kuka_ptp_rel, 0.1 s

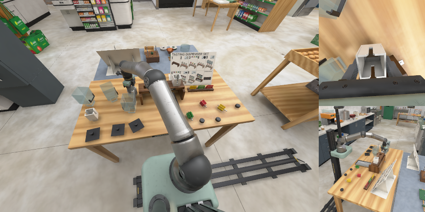R joints -14 63 21 52 -20 68 -32, 686 265 102, 0 0 -100, 89 -45 0, 58. Torso joints 587. Base. Camera 6 138 740, 59 -10 -80, -16 -99 0

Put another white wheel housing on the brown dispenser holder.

PTP_REL {A1 -0.01, A2 -2.06, A3 -0.46, A4 0.06, A5 1.01, A6 1.74, A7 2.95}
GRIP(47.5)
